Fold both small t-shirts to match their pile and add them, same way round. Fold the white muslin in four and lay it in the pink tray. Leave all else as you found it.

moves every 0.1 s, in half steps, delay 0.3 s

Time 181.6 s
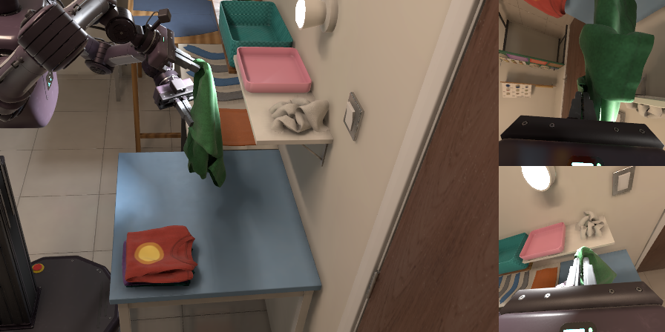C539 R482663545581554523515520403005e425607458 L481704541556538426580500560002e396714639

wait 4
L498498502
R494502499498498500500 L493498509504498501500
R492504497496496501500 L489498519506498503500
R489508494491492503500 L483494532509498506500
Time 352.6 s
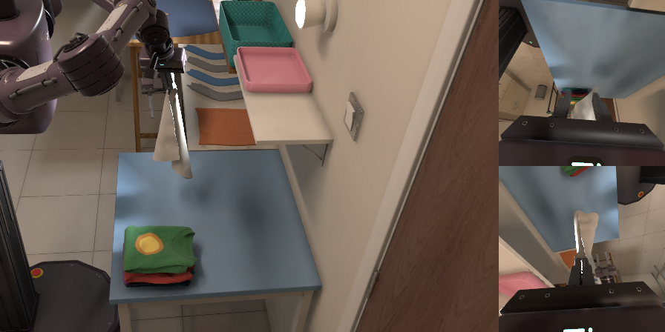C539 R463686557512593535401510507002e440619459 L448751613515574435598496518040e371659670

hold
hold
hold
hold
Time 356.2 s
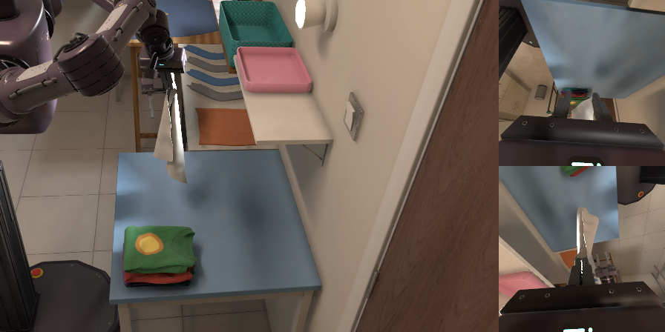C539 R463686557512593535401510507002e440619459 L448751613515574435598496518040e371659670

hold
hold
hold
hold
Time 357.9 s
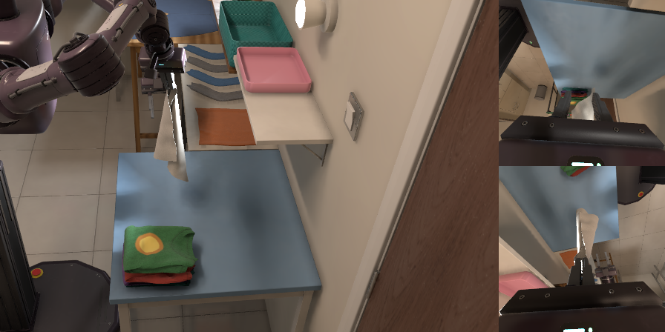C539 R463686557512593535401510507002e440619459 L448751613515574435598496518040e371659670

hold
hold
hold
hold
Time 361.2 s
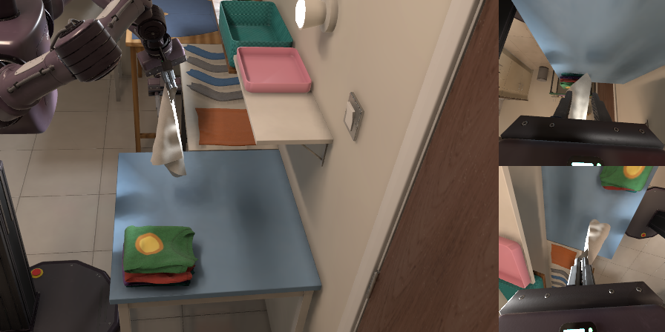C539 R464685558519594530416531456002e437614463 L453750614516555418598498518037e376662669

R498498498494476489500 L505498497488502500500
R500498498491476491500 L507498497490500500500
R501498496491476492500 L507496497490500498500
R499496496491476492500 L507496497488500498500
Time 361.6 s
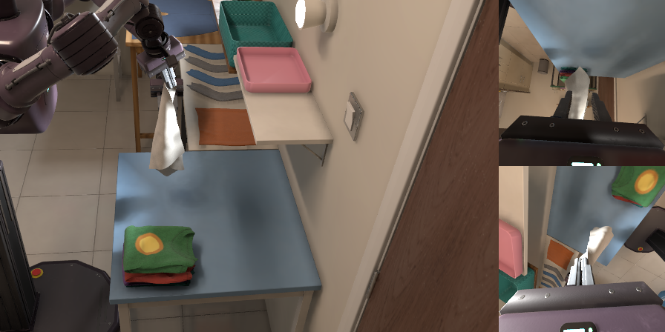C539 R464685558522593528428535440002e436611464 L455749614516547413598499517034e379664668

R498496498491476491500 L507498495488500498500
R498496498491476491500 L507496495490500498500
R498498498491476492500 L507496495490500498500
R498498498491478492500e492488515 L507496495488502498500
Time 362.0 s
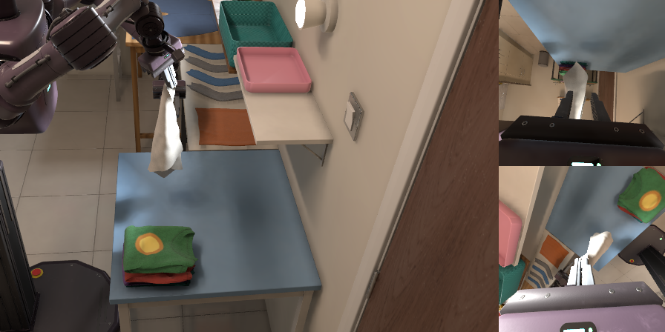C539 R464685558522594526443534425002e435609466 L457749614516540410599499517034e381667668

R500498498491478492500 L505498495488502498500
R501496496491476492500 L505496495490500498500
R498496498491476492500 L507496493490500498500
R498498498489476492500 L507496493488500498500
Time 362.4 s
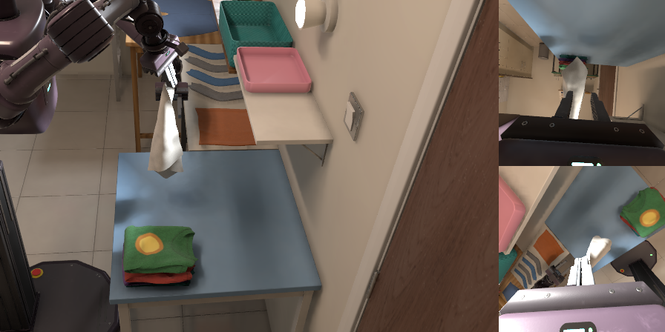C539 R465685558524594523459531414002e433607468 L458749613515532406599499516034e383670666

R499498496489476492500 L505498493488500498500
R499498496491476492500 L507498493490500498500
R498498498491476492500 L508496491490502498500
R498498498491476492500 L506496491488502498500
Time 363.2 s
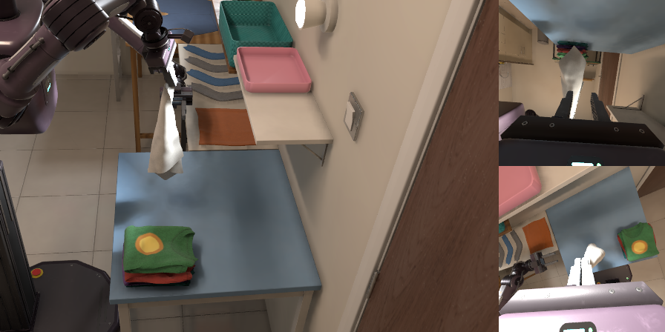C539 R465684558527595518496520402002e430603472 L462748611515515402599500515034e386679663

R499498496498494498500
L498498498
hold
hold
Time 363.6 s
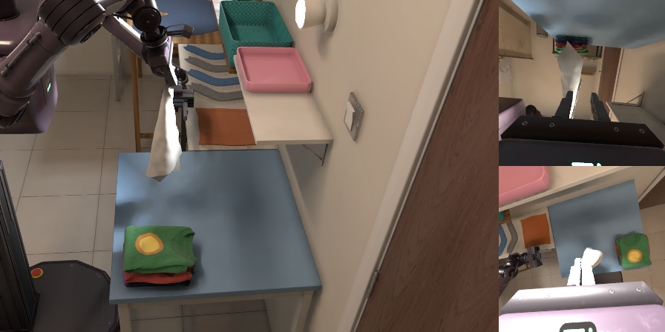C539 R465684558529594517506516402002e429602473 L463748610515510402599500515034e387682662

hold
hold
R496498497
L497496495
hold
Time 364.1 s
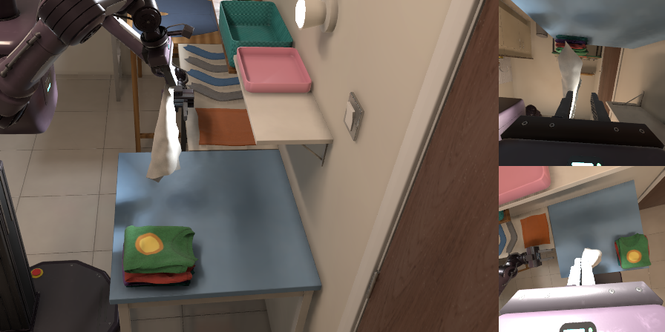C539 R466684558529594517506516402002e429602473 L463748610515510402599500515034e387682662

hold
hold
hold
hold
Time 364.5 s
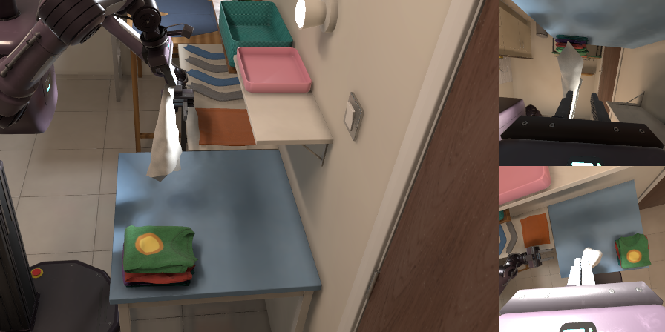C539 R465684558529594517506516402002e429602473 L463748610515510402599500515034e387682662

hold
hold
hold
hold
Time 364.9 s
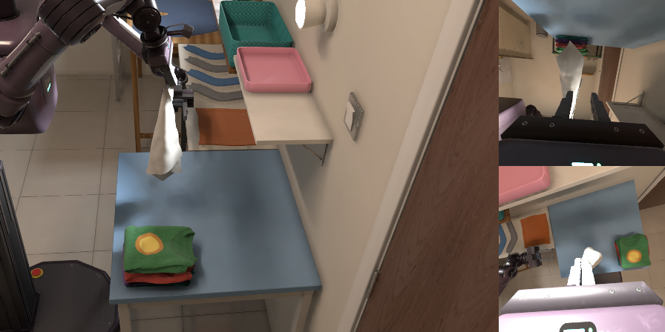C539 R465684558529594517506516402002e429602473 L463748610515510402599500515034e387682662

hold
hold
hold
hold
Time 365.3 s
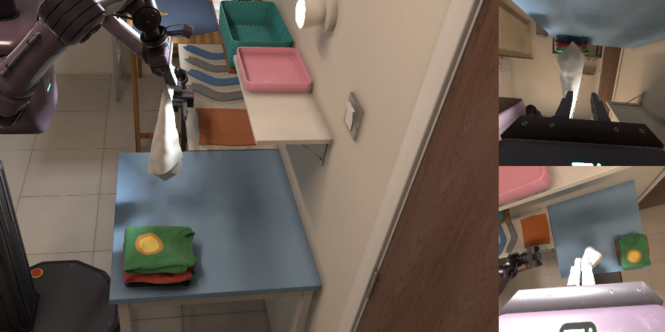C539 R465684558529594517506516402002e429602473 L463748610515510402599500515034e387682662

hold
hold
hold
hold
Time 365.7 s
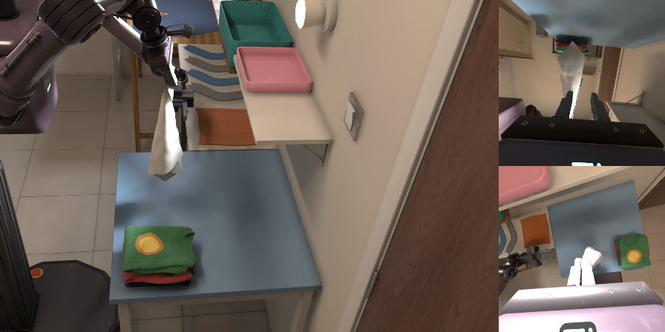C539 R465684558529594517506516402002e429602473 L463748610515510402599500515034e387682662

hold
hold
R496498497
hold
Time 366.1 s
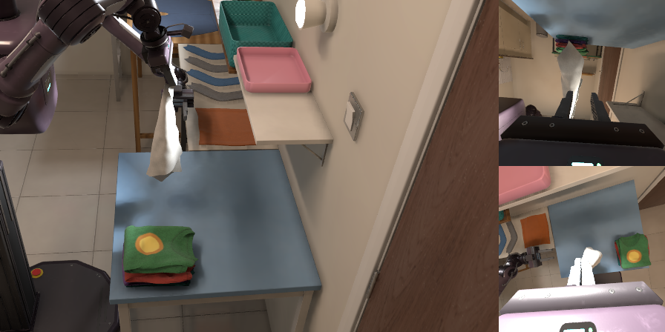C539 R465684558529594517506516402002e429602473 L463748610515510402599500515034e387682662

hold
hold
hold
L502496490500502498497
L507492479501504496500
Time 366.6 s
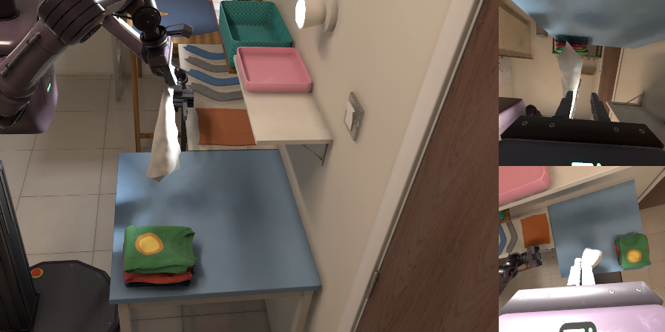C539 R465684558529594517506516402002e429602473 L463748610515510402599500515034e387682662

L511486467499506494500
R499498496 L515484458499506492500
L516486454500508490500
L514486454500508490497
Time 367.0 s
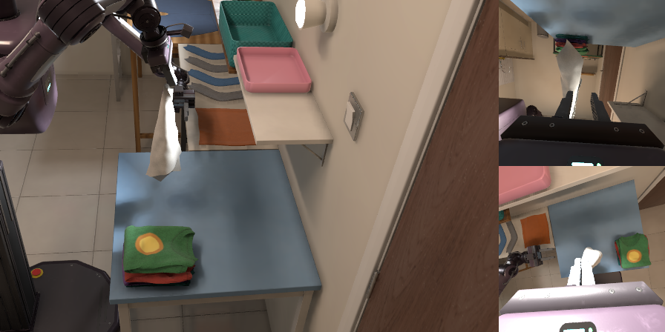C539 R465684558529594517506516402002e429602473 L465746607512510401599497512031e389682662

L514486454500508490500
L512488453500508490500
L512492453498508489500
L512494453497506491500
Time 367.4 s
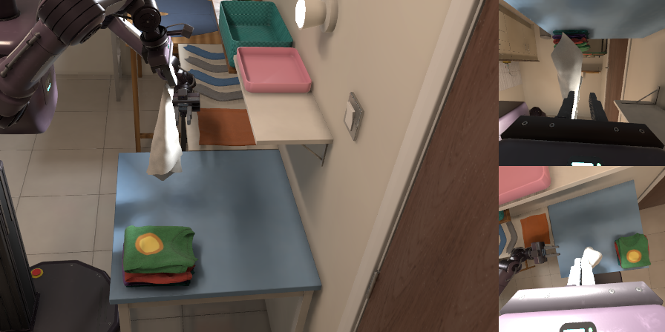C539 R465684558528594517506516402002e429602473 L468744597507508401599490506028e394682659

L510496453499504494500
L508498453501504496500
L504498452
L500500451
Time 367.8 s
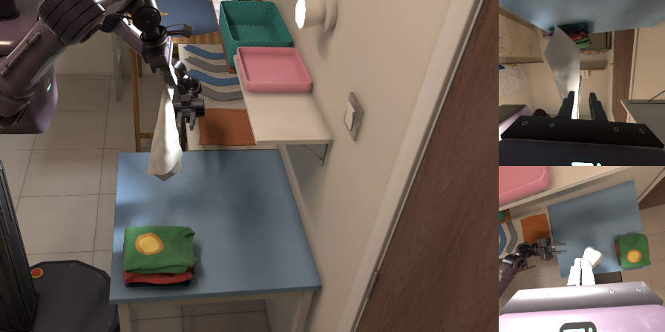C539 R465684558529594517506516402002e429602473 L471743587503507400599484502028e399684656

L496502451
L495502453
L496502461
L497502471e511502492
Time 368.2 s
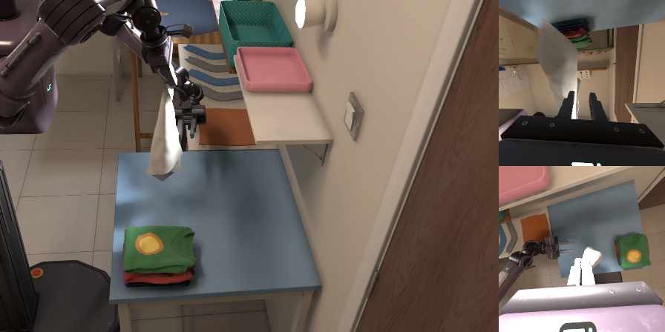C539 R465684558529594517506516402002e429602473 L472743576501507400599483500028e401685654

L496500485
hold
hold
hold
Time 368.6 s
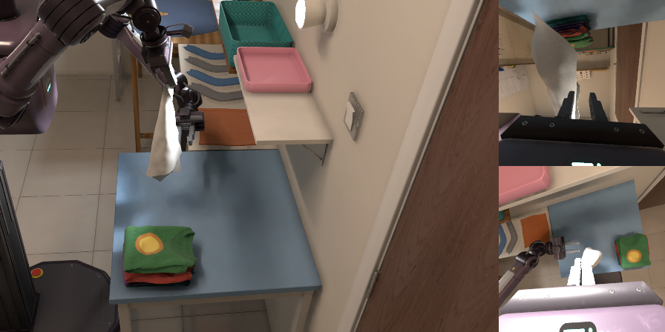C539 R465684558528594517506516402002e429602473 L472744570501507400599483500028e403686653

L499500494
L501500492
L502498488
L502498486
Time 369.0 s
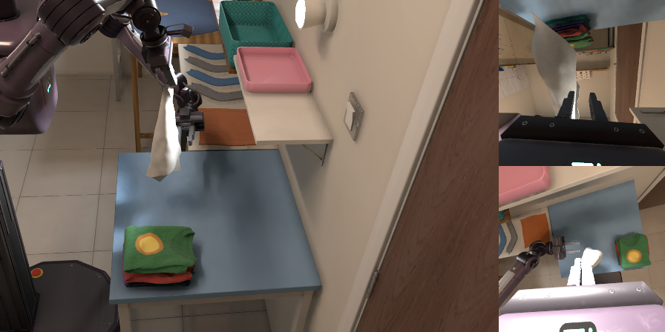C539 R465684558529594517506516402002e429602473 L472744570502507400599483500028e403686653

L503498484
L501498484
L501498482
L501498484
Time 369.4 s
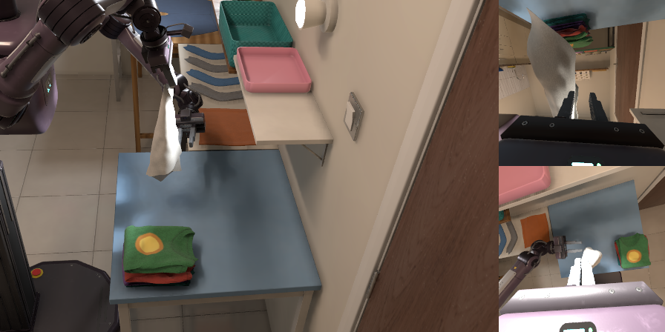C539 R465684558529594517506516402002e429602473 L473744568502507400599483500028e404687652

L501500484
L499500484
L499500484
L499498484
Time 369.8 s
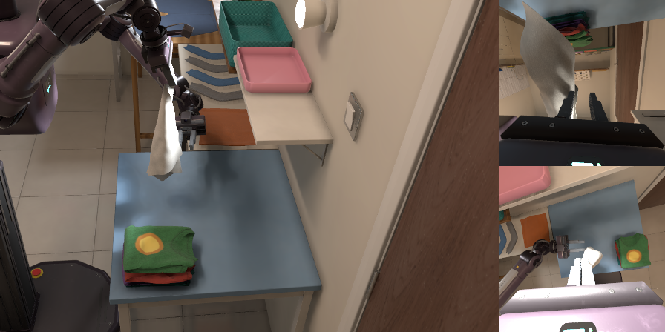C539 R465684558529594517506516402002e429602473 L473744565502507400599483500028e405687650

L497498483
L497500483
L496500487
L497498491
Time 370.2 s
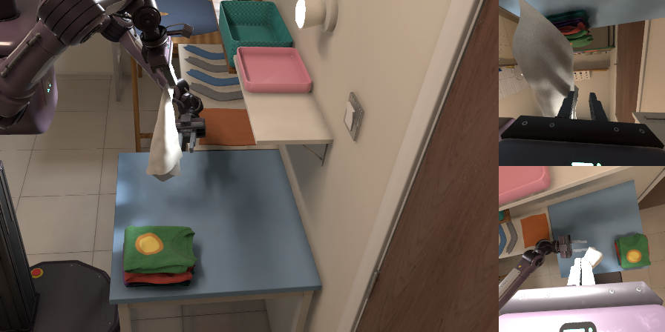C539 R465684558529594517506516402002e429602473 L473744562502507400599483500028e406688650

L497498495
hold
hold
hold
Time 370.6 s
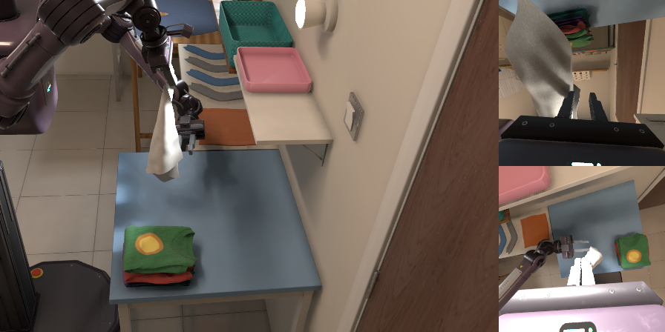C539 R465684558529594517506516402002e429602473 L473744560502507400599483500028e406688649

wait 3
R498498498500496500500
R496498497500490500500
R496500497500486500500
R496500499500482500500
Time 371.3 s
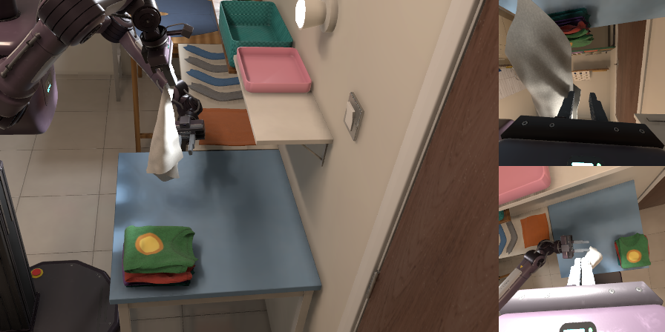C539 R465683558528594518507516402002e429602473 L473744560502507400599483500028e406688649

R496498499500480500500
R498498500500480500500
R498500500500478500500
R496500499502478500500
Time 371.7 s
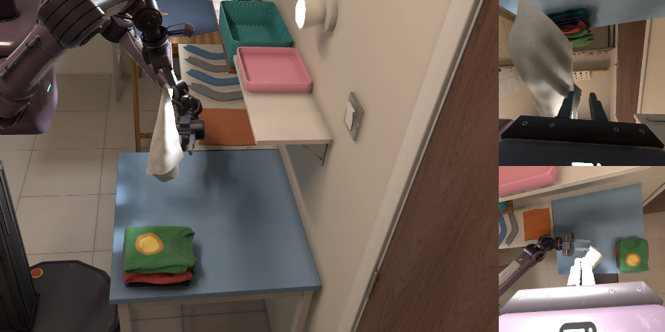C539 R465684558526594521520516403002e429603471 L473744560502507400599483500028e406688649

R496498499502480500500
R496498497500480500500
R496498499500478500500
R496498499500478500500e501498496
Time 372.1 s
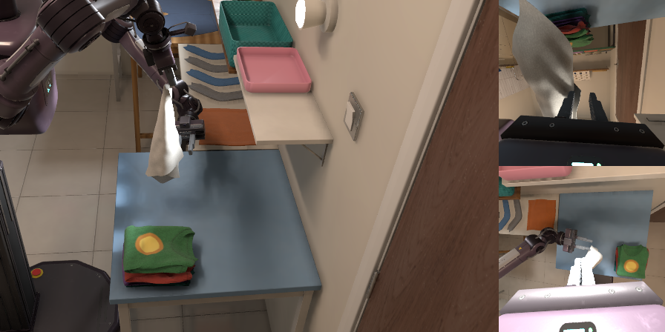C539 R465684558522594525535516408002e430604469 L473744560502507400599483500028e406688649

R498498500500480500500
R496498499500480500500
R496500499500480500500
R498498500500480500500
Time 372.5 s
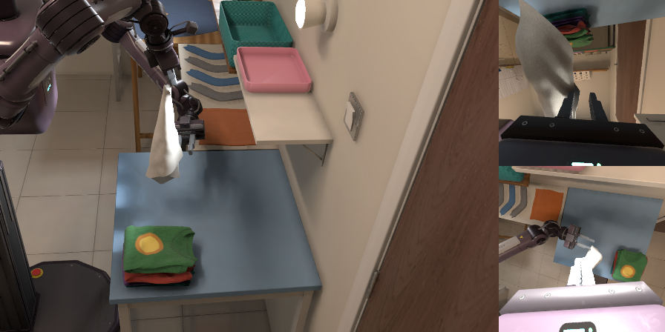C539 R465683559518594528550516415002e429603467 L473744560502507400599483500028e406688649

R496498499500478500500
R496498499502478500500 L498498498
R496498499502480500500
R496500499500482500500
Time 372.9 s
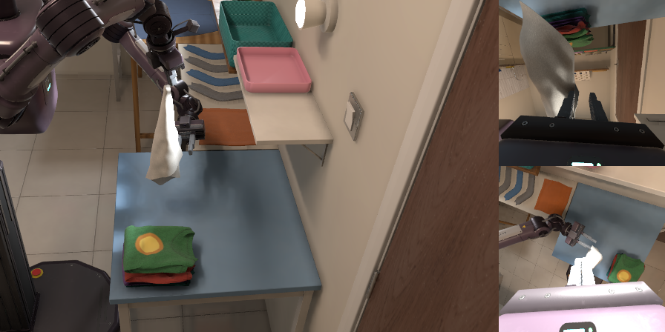C539 R464684559513594530563516424002e430604466 L473745560502507400599483500028e406688649

R498500500500486500500
R498498500500488500500
hold
hold
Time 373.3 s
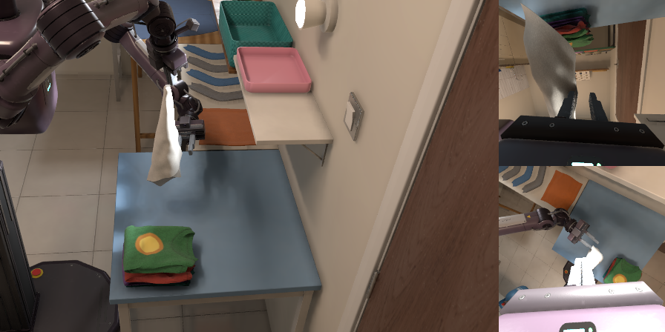C539 R464684560508594532572517433002e430605466 L473744560502507400599483500028e406688649

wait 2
L496500497500500500494
hold
L494498499
L494498499
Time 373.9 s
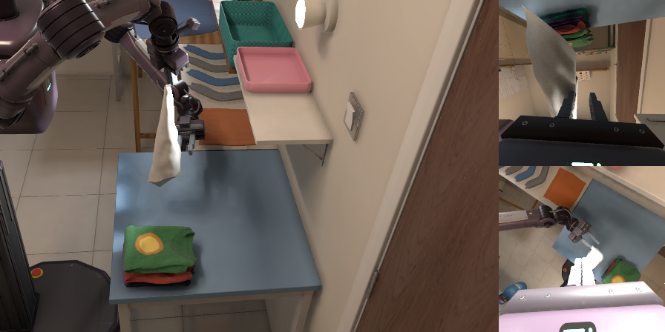C539 R464683560507594532574517435002e430605466 L473744560502507400599483500028e406688649

L494500499
L492500497500500500494
L492500499
L492500499500500498494
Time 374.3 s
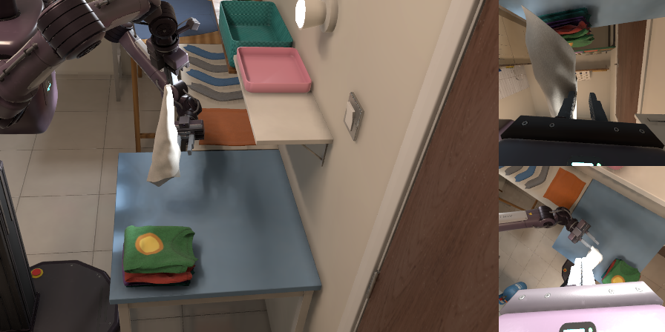C539 R464684560507594532574517435002e430605466 L472745560502507400599483500022e406688649

L492500499
L494498497500500500497
L496498497
L496498497500500500497
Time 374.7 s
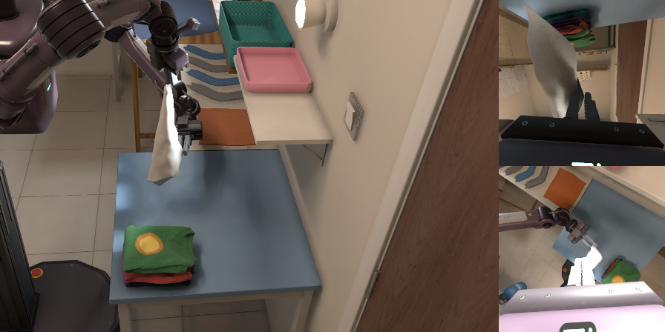C539 R464684560507594532574517435002e430605466 L471745560502507400598482500009e405688650

hold
hold
hold
hold
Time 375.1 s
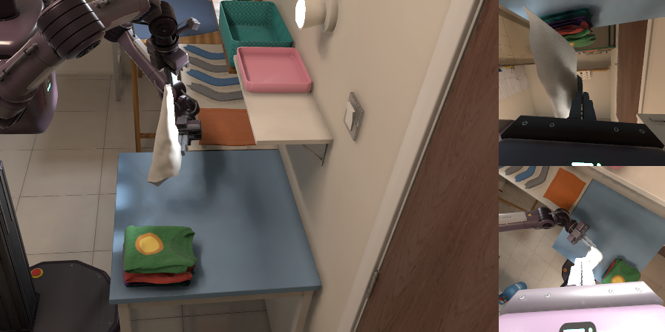C539 R464684560507594532574517435002e430605466 L470745560502507400598483501002e405688650

L498498498502500500504
B499505500
B496517500
B493530499
L494498511 B491541499
B490548500
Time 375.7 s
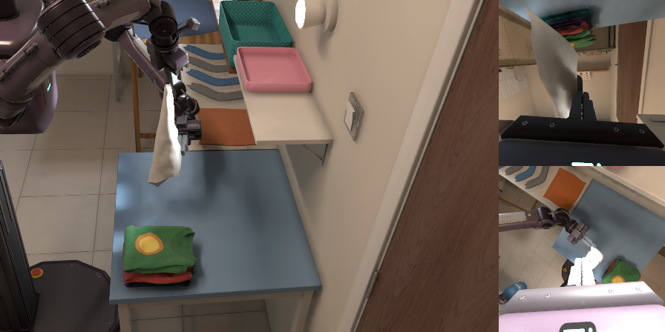C539 R464684560507594533574517435002e429605469 L470745560502508400599483500002e404688653

R495500507 B489550500
B490546500
L500498490500500500500 B492538499
B494527499
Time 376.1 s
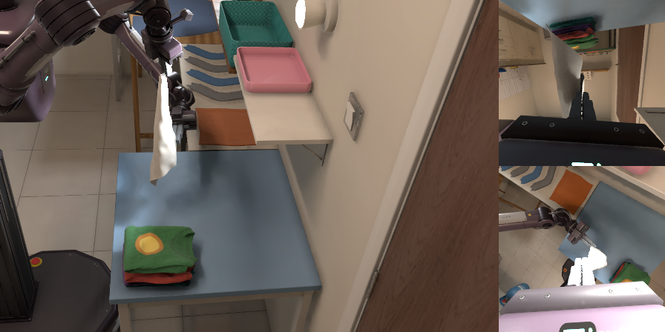C539 R456683579508594532574516435002e422605488 L463745579502507400599483500002e396688672

B497514500
hold
hold
hold
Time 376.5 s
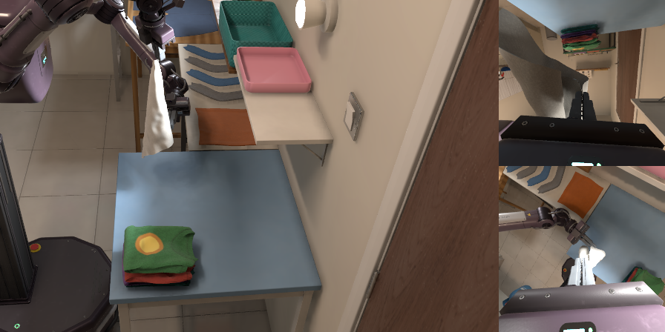C539 R451684594508594532574516435002e417605499 L457745593502507400599483500002e392688684

L497498504
hold
hold
hold
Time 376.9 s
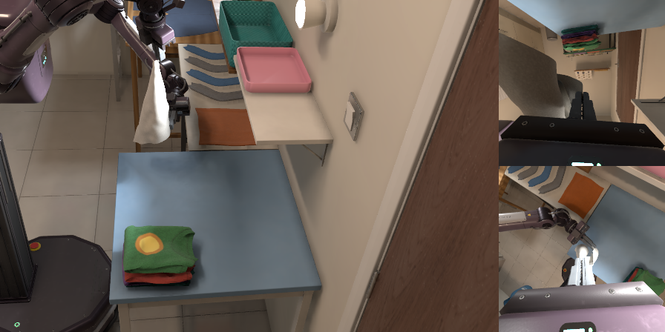C539 R452684592507594533574517435002e417605499 L458745592501507400599483500002e392688683

hold
hold
hold
hold
